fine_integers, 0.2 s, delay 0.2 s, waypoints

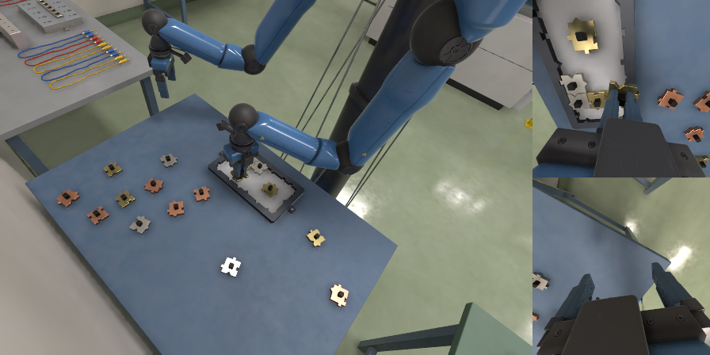R 513 -370 127, -1 0 -100, -44 -90 0, 94. L 386 52 90, 0 1 -100, 99 17 0, 13. Base. Camera 594 519 791, -32 -48 -81, -91 40 12
51262,-36983,12707,-30593,7069,92,9400,38648,5214,8971,-20215,-23962,-63,1261,0,0,0

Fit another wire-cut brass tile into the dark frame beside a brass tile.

51149,-36994,12749,-30585,7067,89,9400,36873,-3833,7971,-17080,-26393,22,0,33,11,-1
